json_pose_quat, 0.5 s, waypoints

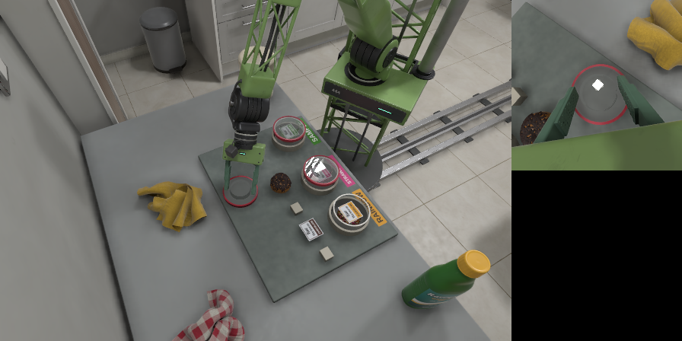R 820 -91 36, 58 24 -78, 38 -93 0, 68. Camera 1205 221 834, -48 -32 -82, -55 84 0
{"arm": {"position": [0.820, -0.091, 0.036], "rotation": [0.064, -0.925, -0.180, -0.328], "gripper": 0.068}}

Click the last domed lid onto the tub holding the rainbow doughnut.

{"arm": {"rotation": [0.068, -0.926, -0.179, -0.326], "gripper": 0.056}}
